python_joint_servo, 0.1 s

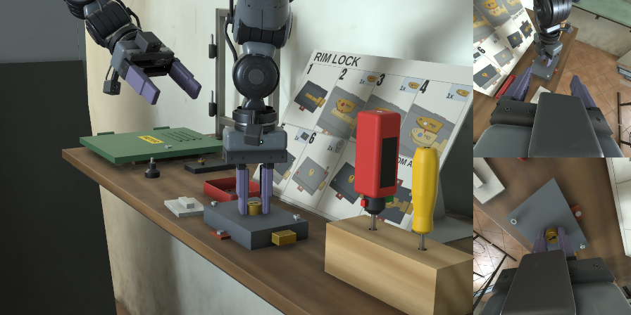R joints 62 -7 -119 49 -53 -7 84, 437 19 43, 0 0 -100, 93 -37 0, 25. L joints 38 68 -87 107 -10 18 38, 370 176 209, 23 -83 -50, -96 -27 0, 80. Torso joints 710. Base. Camera -102 -873 367, 48 85 -23, 87 -49 1
right.servo_j([1.077, -0.122, -2.083, 0.863, -0.931, -0.115, 1.460])
right.gripper.move(0.025)
left.servo_j([0.657, 1.191, -1.526, 1.866, -0.168, 0.320, 0.664])
left.gripper.move(0.080)
torso.move(0.710)
base.move(0.000, 0.000, 0.000)

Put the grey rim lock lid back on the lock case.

right.servo_j([1.077, -0.120, -2.084, 0.866, -0.929, -0.119, 1.461])
right.gripper.move(0.044)
